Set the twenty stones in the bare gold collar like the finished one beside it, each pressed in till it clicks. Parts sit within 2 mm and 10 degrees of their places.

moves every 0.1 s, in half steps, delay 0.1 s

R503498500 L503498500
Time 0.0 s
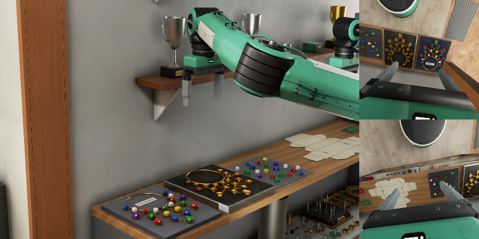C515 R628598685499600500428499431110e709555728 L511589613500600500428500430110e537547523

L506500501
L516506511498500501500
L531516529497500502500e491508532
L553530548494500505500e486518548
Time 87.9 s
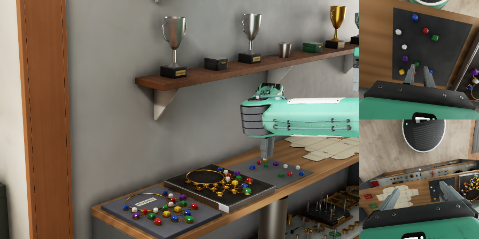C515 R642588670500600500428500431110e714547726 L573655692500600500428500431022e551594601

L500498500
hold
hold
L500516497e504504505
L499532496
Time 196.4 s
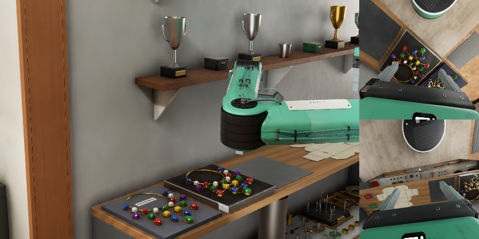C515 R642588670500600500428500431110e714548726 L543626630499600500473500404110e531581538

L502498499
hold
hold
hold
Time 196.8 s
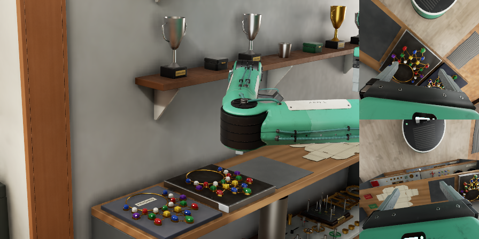C515 R642588670500600500428500431110e714547726 L543626630499600500473500404110e531581538

hold
hold
hold
hold
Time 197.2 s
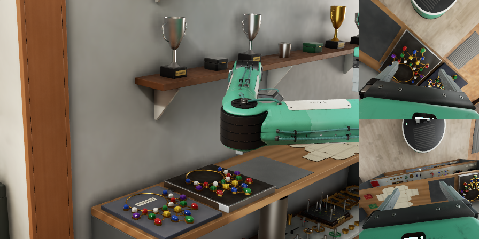C515 R642588670500600500428500431110e714547726 L543626630499600500473500404110e531581538

done
